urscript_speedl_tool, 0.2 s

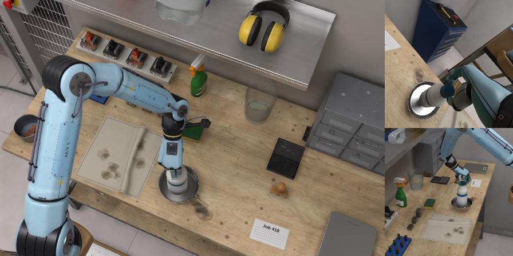R -46 1421 575, 0 100 -1, -8 -1 -100, 22, tips -1 28 121, 24 63 124, 10 66 124, -10 43 56, -22 42 51. Camera 1621, 0 89 45, 100 0 0

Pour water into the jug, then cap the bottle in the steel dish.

speedl(in_tool([0.001, -0.002, 0.001, 0.02, 0.01, 0.32]), a=5)
rq_move(240)
set_thumb([-0.007, 0.001, 0.000])
set_index([0.000, 0.000, 0.000])
set_middle([0.000, 0.000, 0.000])
set_ring([0.000, 0.000, 0.000])
set_little([0.000, 0.000, 0.000])
